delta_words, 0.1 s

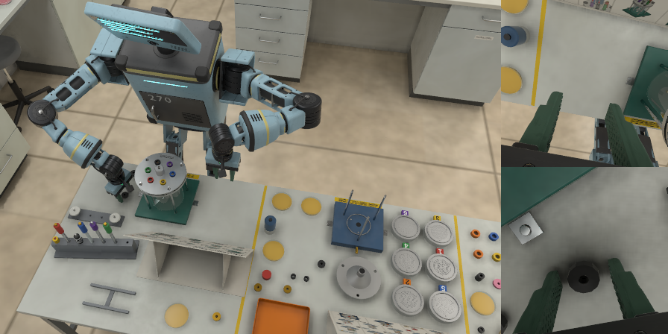R -537 1524 962, 0 100 1, -46 1 -89, 48. L -91 1224 851, 0 100 -1, -98 0 20, 45. Base. Camera 1539, 0 81 59, 100 0 0

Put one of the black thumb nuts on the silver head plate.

R right 0 tipaway 0 close 40 L right 0 B500500500
